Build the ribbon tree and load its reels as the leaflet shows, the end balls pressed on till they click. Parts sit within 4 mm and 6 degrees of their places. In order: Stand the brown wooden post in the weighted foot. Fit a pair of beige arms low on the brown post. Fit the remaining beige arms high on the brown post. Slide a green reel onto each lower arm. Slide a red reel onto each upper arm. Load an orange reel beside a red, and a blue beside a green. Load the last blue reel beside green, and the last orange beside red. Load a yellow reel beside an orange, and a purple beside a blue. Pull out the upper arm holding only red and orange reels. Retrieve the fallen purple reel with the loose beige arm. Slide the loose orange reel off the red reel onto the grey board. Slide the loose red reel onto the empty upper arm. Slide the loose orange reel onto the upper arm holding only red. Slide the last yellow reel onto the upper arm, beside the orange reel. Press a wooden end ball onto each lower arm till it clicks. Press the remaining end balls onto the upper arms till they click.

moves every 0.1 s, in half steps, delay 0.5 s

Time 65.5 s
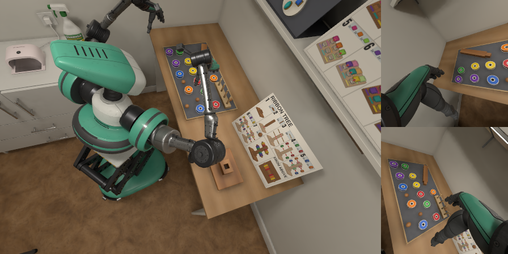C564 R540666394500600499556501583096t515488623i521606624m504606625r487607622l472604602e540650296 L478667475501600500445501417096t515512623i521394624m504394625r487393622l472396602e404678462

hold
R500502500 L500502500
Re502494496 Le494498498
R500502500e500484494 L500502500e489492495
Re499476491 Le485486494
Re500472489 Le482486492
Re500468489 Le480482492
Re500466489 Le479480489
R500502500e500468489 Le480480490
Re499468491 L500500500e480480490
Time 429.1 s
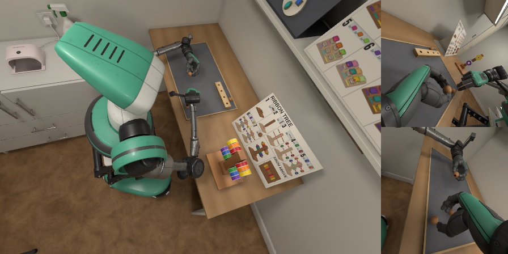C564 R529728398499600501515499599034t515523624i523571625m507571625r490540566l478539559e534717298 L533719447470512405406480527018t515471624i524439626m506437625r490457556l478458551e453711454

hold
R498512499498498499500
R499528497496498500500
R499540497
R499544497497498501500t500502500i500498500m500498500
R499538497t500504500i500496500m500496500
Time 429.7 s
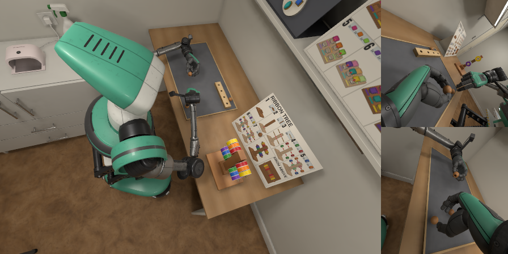C564 R529728398499600501515499599034t515523624i523571625m507571625r490540566l478539559e534717298 L533719447471511405406480526018t515471624i524439626m506437625r490457556l478458551e453711454

R500528500m500496500
R500516500t500504500i500496500m500496500
Rt500503500i500496500m500496500
Rt500503500i500496500m500496500
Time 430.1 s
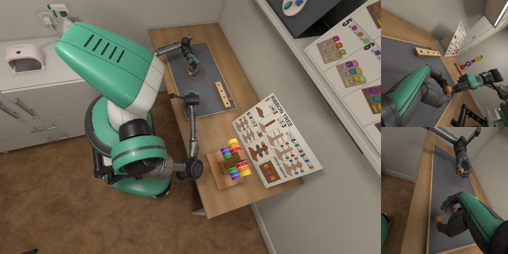C564 R529735398499600499514501599034t515523624i523571625m507571625r490540566l478539559e533718297 L533719447471511405406480526018t515471624i524439626m506437625r490457556l478458551e453711454

Rt500499500i500496500m500501500
Ri500501500m499500500
Rt500505499i500499499m500498499r500500499 L501498498
Rt501510498i499497499m500495499r500500497l501501497 L502498490
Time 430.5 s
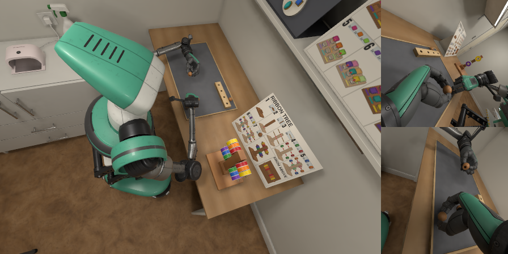C564 R529740398499600498513502599024t515527624i523566625m506566625r490540566l478539559e531720295 L533719447471511405406480526018t515471624i524439626m506437625r490457556l478458551e453711454

R500496500t500506499i500498499m500497499 L506496481500498500500
R500480500t500505499i500497500m500497499r500500497 L510494470498496499500
R500458500t500506498m500496498r500500497l500500498 L513492458498494499500t501488497i498509497
R500436500t500507498i499496499l500500498 L518490447498492499500
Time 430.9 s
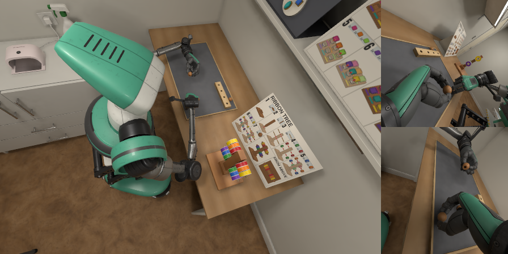C564 R529740398499600499513502599023t515527624i524564625m506566625r490540566l478539559e531720295 L533719447471511405406480526018t515471624i524439626m506437625r490457556l478458551e453711454

R503424493501502503500t500509498i499496499m500495499r500500497l500501498 L521490439498490499500e476514490
R509432463507508509500r500500497l501501498 L521490435497488501500
R518448432512512518500i499496499l500501498 L521490433497488501500
R524464406514516523500t501510498i499495499m500494498r500501498l500501498 L524488432497490501500
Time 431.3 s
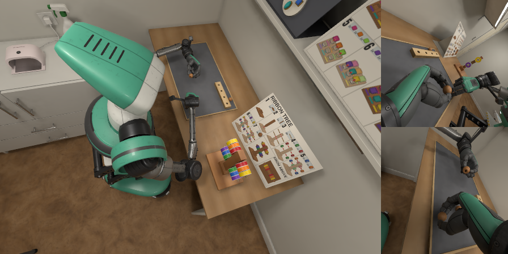C564 R529737398499600499513502599020t515529624i524564625m506565625r490540563l479540556e532720296 L535718442473510404405481525018t515471624i524439625m506437625r490457556l478458551e452713453

R527476392517518527500t501511497i499494498r500501498l500501498 L524488432497490501500
R526482390519520527500t501512497 L521488433496488498500
R526484390516520528500m499494497r500501499 L521490435496488498500
R526484390516518528500 L521488435497490501500
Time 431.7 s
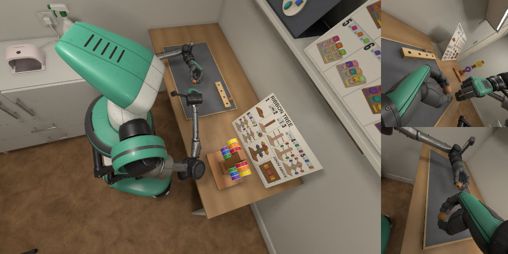C564 R530723393494600502517499599020t515529624i524564625m506564625r490540559l479541554e535717296 L539716428480509402404481518018t514471624i524439625m506437625r490457556l478458551e447716451

R527484388516518528500 L521488433497490501500
R527484388517520527500m500494498r499501499e420490406 L523490434498488499500
R526484390517520527500e415492423 L523490434498488499500
R526484390516518528500e416494441 L521488435496490500500
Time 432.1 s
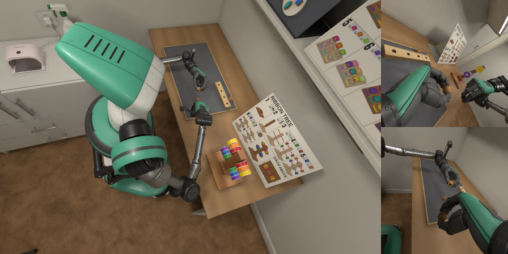C564 R536717371477596518532490594019t515529624i523563625m507564625r490541557l478542551e529720274 L545713414488507401402482511018t514471624i524439625m506437625r490457556l478458551e445720447

R528486390518518529500e418500462 L521488435496490500500
R528490390518518529500e426508480 L523490434497488501500
R529492389516518528500 L523490434498488499500
R531496389516518528500 L521490433498490499500
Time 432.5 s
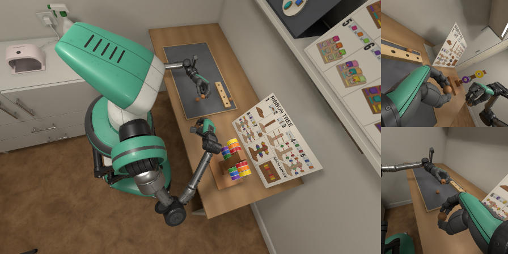C564 R541713348462586534547486587019t515529624i523563625m506564625r490542556l478542551e514719250 L551711399496505400402481503018t514471624i524439625m506437625r490457556l478458551e445723444

R533500390518520529500 L521488433497490501500
R533502390519520527500 L523490434497488501500
R533502390517518527500 L522490436498488499500
R535504391516518528500 L521492433498490499500
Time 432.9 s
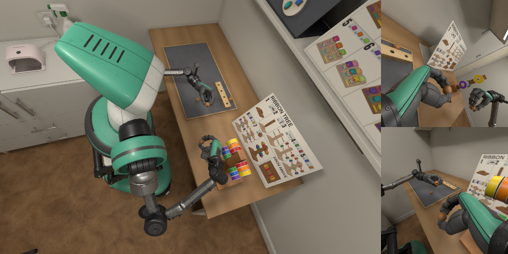C564 R547709325452571551562486577019t515529624i523563625m506564625r490542556l478542551e496719241 L556709385503502400402481496018t514471624i524439625m506437625r490457556l478458551e448725441

R536506392518518529500 L521496433497490501500
R539508397519518527500 L523502434497488501500
R542508405519520527500 L523506434497488501500
R552510422519520527500 L521516435497488501500
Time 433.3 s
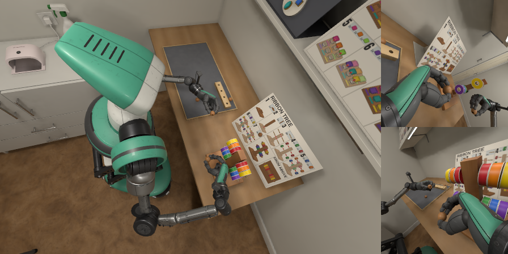C564 R554708302448552568575491565019t515529624i523563625m506564625r490542556l478542551e487721241 L562707370511500401402481489018t514471624i524439625m506437625r490457556l478458551e453728437

R563514442516520528500 L519524439498488499500
R578520468516520528500 L519530443498488499500
R590526487519520527500 L518532447497490501500e504514448
R594528502517520527500 L515524454499492502500e510506470
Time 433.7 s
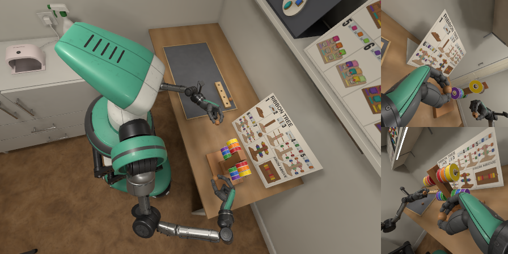C564 R562708280450531581585499553019t515529624i523563625m506564625r490542556l478542551e487720240 L567706356519498402403481482018t514471624i524439625m506437625r490457556l478458551e459732429

R588526513514518523500 L513514464e510504472
R557516524510512517500 L509506473500498500500
R524508530505508509500 L504502480
R507504520
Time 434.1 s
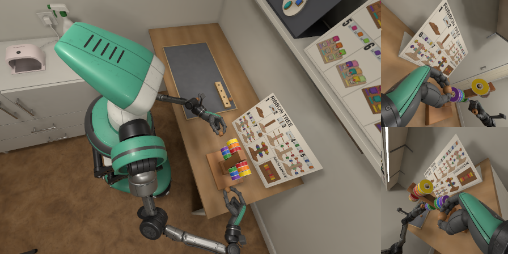C564 R577710270458510590591511541019t515529624i523563625m506564625r490542556l478542551e495717239 L572712343527496404405481475018t514471624i524439625m506437625r490457556l478458551e461737414

L501500498
R500502500499502502500
hold
hold
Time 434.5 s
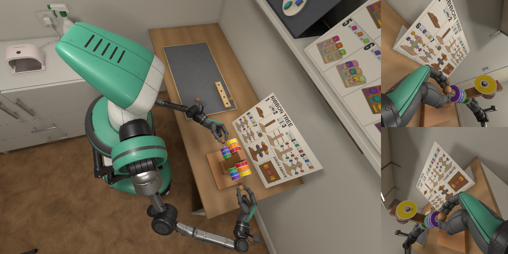C564 R593714274466496594592521534019t515529624i523563625m506564625r490542556l478542551e505717242 L575715335529496404406480472018t514471624i524439625m506437625r490457556l478458551e463738408

R499498502
Lt503488497m499503500
hold
hold
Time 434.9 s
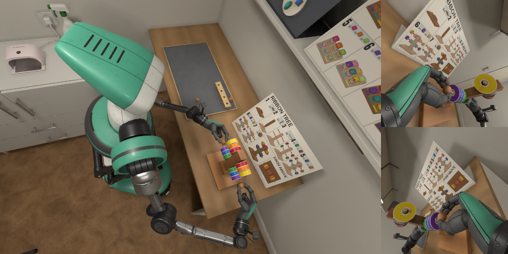C564 R593715275468495595592522532019t515529624i523563625m506564625r490542556l478542551e505718243 L575715334529496404406480472018t514471624i524439625m506437625r490457556l478458551e464738406

R497502503 L497498497498500499500
R493502506502500501500 L499498493498498499500
R493502506 L499500491498498499500
R493502506502500501500 L499500491498498499500
R495500507 L499500491
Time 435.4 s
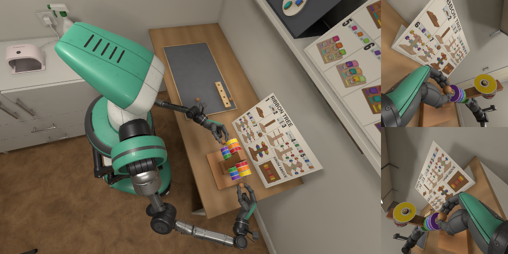C564 R593715275468495595592522532019t515529624i523563625m506564625r490542556l478542551e504718243 L575715334529496404406480472018t515471624i524439625m506437625r490457556l478458551e464738406

R495500507 L500498494
R497500507 L502498494t501488497i499509497
R497498507 L503498493
R497498507 L501498492
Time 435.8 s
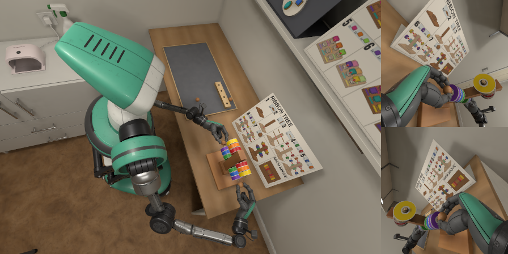C564 R592715276468495595592522532019t515529624i523563625m506564625r490542556l478542551e503719243 L575714333530495405406480471018t515471624i524439625m505437625r490457556l478458551e463738405

R497500507 L501500492
hold
Ri500496499r500501500
hold
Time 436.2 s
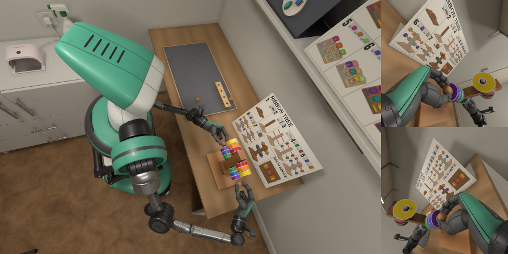C564 R591715278468494595592522532019t515529624i523563625m506564625r490542556l478542551e502720244 L575714332531494405406480471018t515471624i524439625m505437625r490457556l478458551e463739403

hold
hold
hold
R499498502t501517495i499493498m500491497 L501500498t502483495i498511496m501506497
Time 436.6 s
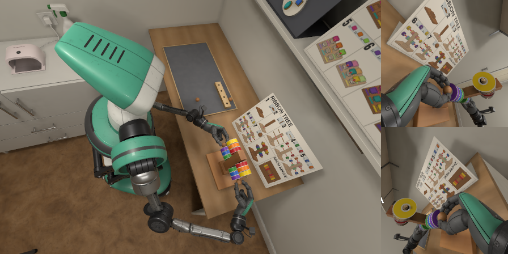C564 R591715279468494595592522532019t515529624i523563625m506564625r490542556l478542551e501720244 L575714330530495405406480471018t515471624i524439625m505437626r490457556l478458551e463739401

R498498506t501519494i499492498 L502500496t502481495
R497500507t501519494i498491498m500490496 L500498494t502480494i497513496m500507497
R497500507502502501500m499489496 L501498492
R496498509 L501500492
R494498510 L501500492
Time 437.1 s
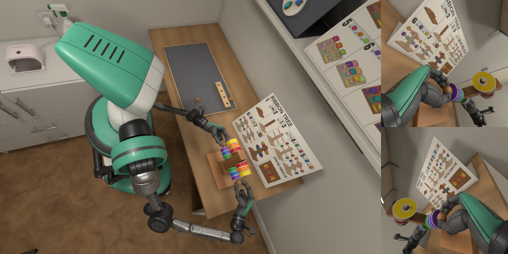C564 R591715279468494595592522532019t515530624i524563625m506564625r490543556l478542551e501720244 L575714330530495405406480471018t515471624i524439625m505437626r490457556l478458551e463739401

L499498491
R496500509 L499498491
hold
Lt504481494
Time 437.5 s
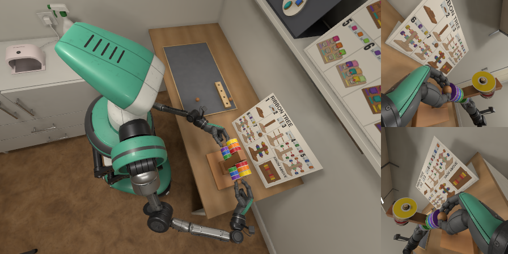C564 R590715280469494595592522532018t515530624i524562625m506564625r490543556l478542551e500721244 L576714329531494405406480471017t514470624i524440625m506437625r490457556l478458551e464739400

hold
hold
Rt501510497i500496498m500495498 Lt502490498i499506498m500504499
R496500509499500502500t500499500i500499500m500499500 L499500491501502498500t499500500i500501500m500500501
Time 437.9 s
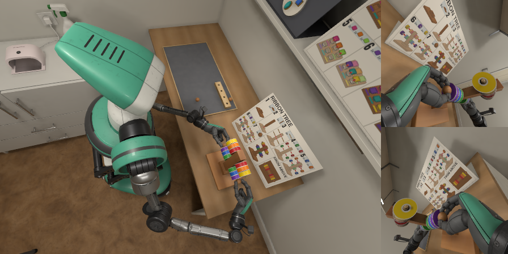C564 R590715280470493595593522531018t515530624i523562625m505563625r490543556l478542551e500721244 L576714329531495405406480471017t513470624i524440625m506437625r490457556l478458551e464739400

R495500507i500501500m500501500 L499500493t500501500i500499500m500499500
R497500503t500499500i500502500m500502500 L497498497t500501500i500498500m500498500
Rt500499500i500503500m500503500 L498500499t500501500i500498500m500498500
Rt500498500i500504500m500503500 Lt500502500i500497500m500497500
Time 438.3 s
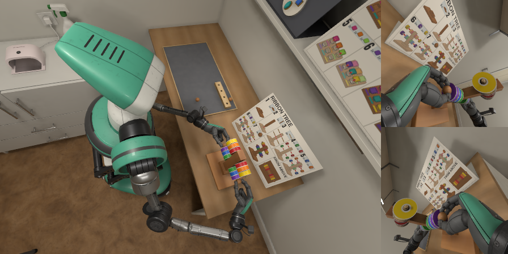C564 R590715280470493595593522531018t515530624i523562625m505563625r490543556l478542551e500721244 L576714329531495405406480471017t514470624i524440625m506437625r490457556l478458551e464739400

R502500496t500495500i500507500m500505500r500499502l500499501 L499500502t501507500i500490500m500492500r500501504l500501503
R503500493m501504500r500498506l501497503 L497500507i499491500m500493500
R507500479m501503500r500499505l501498505 L493500521t501503500i499495500m500497500r500502507l501502506
R506500464498498499500l500499503 L489500537t501499500
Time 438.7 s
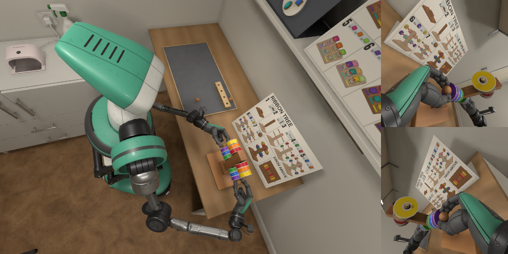C564 R590715281470493595592523531022t515528624i524564625m505565625r490543556l478542551e499721244 L576714329530495405406481471022t513473625i524438626m506435625r490457556l478458551e464739400

R496498448495496496500r500500502l500500502 L484500558503502497500r499499503l500500503
R476494444492494492500r500500502l500500502 L483496573509506495500m501500500r500500502l500500502
R439486464488492486500r500500502e461490475 L488490575515512491500r500500502l500500502
R408478492484488480500r500500502l500500502e429500479 L495484569522518488500
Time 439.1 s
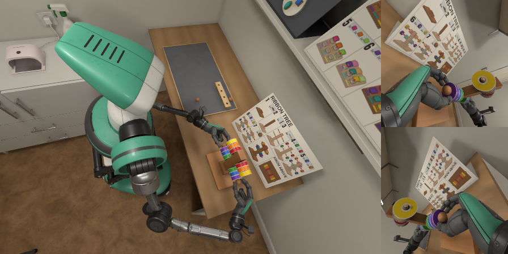C564 R590715280470493595592523531032t515523624i524571625m506570625r490541560l479539554e500721244 L575714330530495405406481471036t514479625i524429626m506428625r490458559l478459554e464739401

R398474516479486478500 L500482567525520487500r500501501
R401476535478484476500l501500502 L502480568525520487500r500501501
R416482560480484476500r500499501 L502482568525520487500
R433486583480484476500 L501480565526522485500
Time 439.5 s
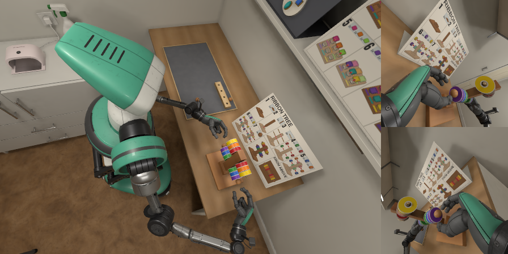C564 R587715269467498594592520533034t515523624i524571625m506571625r490541563l478539557e502718241 L572714343527498404405485473034t515478625i524429626m506429625r490459564l478461558e461737414

R449490598480484476500r500499501 L502478564526522485500
R461492605481484479500 L501478561525522487500
R465492609482486480500 L501482561525520487500
R467494610482488480500 L500482563526520485500
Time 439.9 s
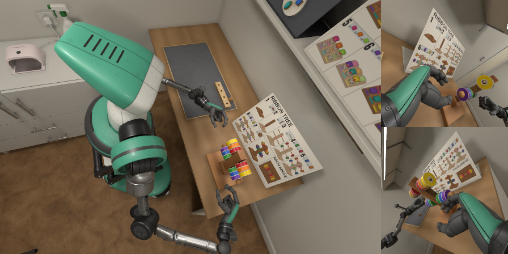C564 R566711273459519589591510540034t515523624i524571625m506571625r490541565l479539559e486719238 L571711357514515402401498485034t515478625i524429626m507428625r490460566l478461559e467723439

R469496611482488480500 L500482563526522485500
R471496611481488479500e520492489 L501486561526522485500
R475502611481488477500 L501488561525520487500
R481508613483488478500 L500488563525520487500e515468515
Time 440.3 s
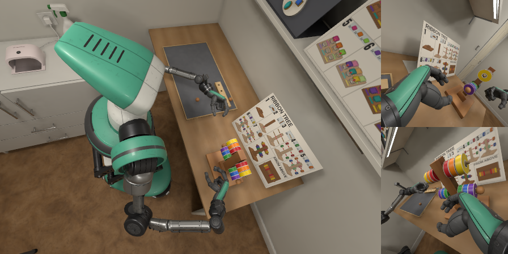C564 R555709294454539580587502549034t515523624i524571625m506571625r490540566l479539560e478721241 L571707371502533405401510502034t515478625i524429626m507428625r490460566l478461559e469713449

R487514614482488480500 L500490563526520485500
R491520611481488479500 L500492563526520485500
R495524611481488477500e596494520 L500494563525520487500
R499526612483488478500e597510549 L501494561527520487500
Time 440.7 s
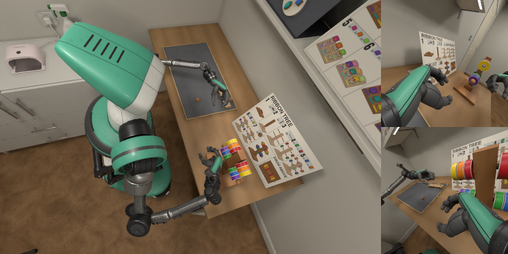C564 R548710317454557568582497557034t515523624i524571625m506571625r490540566l479539560e480721241 L570705385492551414404519520034t515478625i524429626m507428625r490460566l478461559e472709451

R499526612483490478500e591520573 L501494561527520487500
R498526610483490478500e580524590 L499494560526520485500
R497524605482490480500 L497496559525520487500
R499522597484490480500 L498494556524518488500
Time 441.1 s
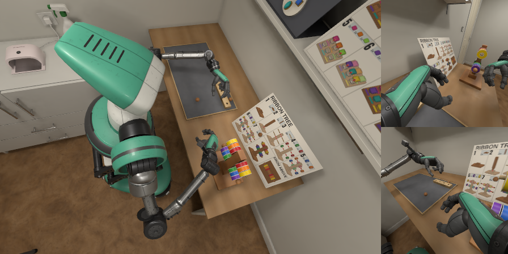C564 R545715341458573554574493567034t515523624i524571625m506571625r490540566l479539560e495717239 L570703399487567427410523538034t515478625i524429626m507428625r490460566l478461559e475702454

R497516575489492485500 L500496541517514490500
R497510549494496489500 L497498527511510494500
R499504523498498495500 L497498512
L498496504503500499500
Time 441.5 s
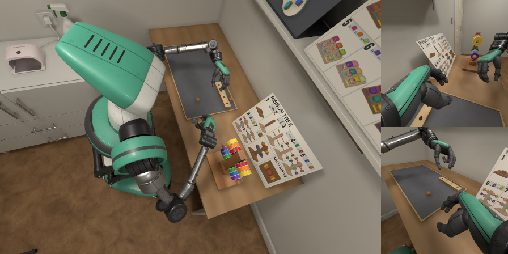C564 R545721364466585540566492574034t515523624i524571625m506571625r490540566l479539560e515721254 L569703413485582444420523555034t515478625i524429626m507428625r490460566l478461559e479697455

R499500502 L500498500
hold
hold
hold
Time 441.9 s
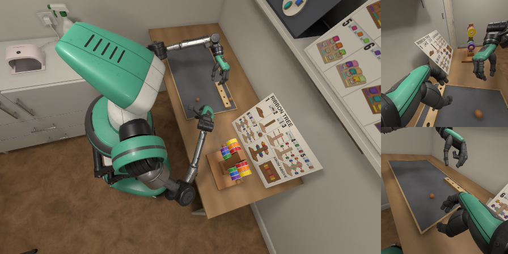C564 R545725377472591531562492578034t515523624i524571625m506571625r490540566l479539560e524723269 L569703422485588455427521565034t515478625i524429626m507428625r490460566l478461559e482693456

B502502495
B508509481
B516516464
B521520454
B520519456
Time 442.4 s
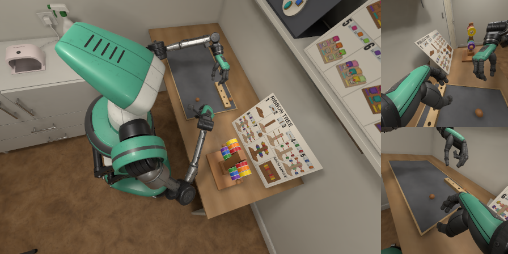C564 R545725378472591532561491579034t515523624i524571625m506571625r490540566l479539560e524723270 L569702422485589456427520565034t515478625i524429626m507428625r490460566l478461559e482692456

B514514468
B506506485
hold
hold
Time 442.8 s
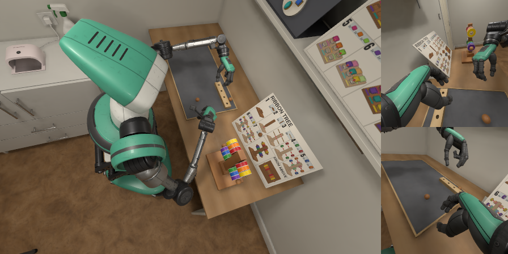C564 R550725376475591534567491574034t515523624i524571625m506571625r490540566l479539560e522723271 L578702419483589457432520570034t515478625i524429626m507428625r490460566l478461559e491692458

hold
hold
L502502501
hold
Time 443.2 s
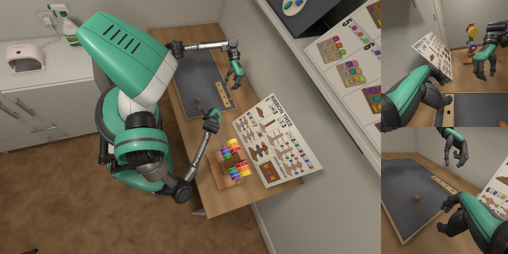C564 R557725375477591535573492568034t515523624i524571625m506571625r490540566l479539560e520723272 L588703415479588458437520575034t515478625i524429626m507428625r490460566l478461559e506692461

hold
hold
hold
R496500514496498498500 L506510502503504497500
